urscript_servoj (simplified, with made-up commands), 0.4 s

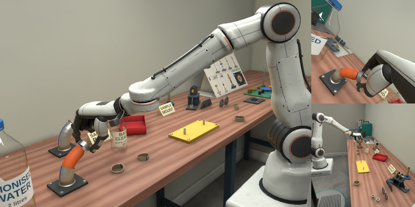R joints -43 7 116 -101 27 100, 602 388 126, 40 9 -91, 87 28 41, 25, tips 21 34 176, 21 97 178, 9 64 89, -15 61 80, -31 59 72. Torso joints 506. Base. Camera -172 864 525, 65 -70 -29, -74 -67 -4
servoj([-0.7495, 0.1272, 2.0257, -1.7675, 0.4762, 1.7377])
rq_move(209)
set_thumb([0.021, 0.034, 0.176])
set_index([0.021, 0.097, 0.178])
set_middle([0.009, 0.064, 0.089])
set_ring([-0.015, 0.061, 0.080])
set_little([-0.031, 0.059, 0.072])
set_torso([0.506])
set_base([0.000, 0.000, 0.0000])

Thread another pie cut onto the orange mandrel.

servoj([-0.7556, 0.1679, 1.9861, -1.7152, 0.4508, 1.7067])
rq_move(237)
set_thumb([0.021, 0.047, 0.174])
set_index([0.022, 0.084, 0.176])
set_ring([-0.015, 0.062, 0.079])
set_little([-0.030, 0.059, 0.072])
set_base([0.000, 0.000, -0.0001])
